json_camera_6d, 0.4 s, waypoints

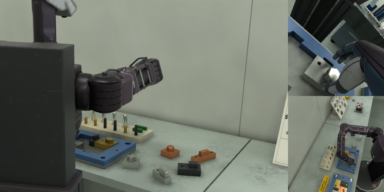R -267 149 1392, -8 98 16, -48 11 -87, 53, tips 12 8 105, 20 74 105, 6 74 105, -8 34 55, -18 33 50. Base. Camera 1371, 3 -97 -25
{"arm": {"position": [-0.267, 0.149, 1.392], "rotation": [0.874, 0.147, -0.462, -0.479, 0.105, -0.872], "gripper": 0.053, "thumb": [0.012, 0.008, 0.105], "index": [0.020, 0.074, 0.105], "middle": [0.006, 0.074, 0.105], "ring": [-0.008, 0.034, 0.055], "little": [-0.018, 0.033, 0.050]}, "base": [0.000, 0.000, 0.000]}

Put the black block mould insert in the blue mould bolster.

{"arm": {"position": [-0.266, 0.141, 1.390], "rotation": [0.874, 0.149, -0.462, -0.484, 0.201, -0.852], "gripper": 0.056, "thumb": [0.012, 0.006, 0.105], "index": [0.020, 0.074, 0.105], "middle": [0.005, 0.074, 0.105], "ring": [-0.008, 0.034, 0.055], "little": [-0.018, 0.033, 0.049]}, "base": [0.000, 0.000, 0.000]}
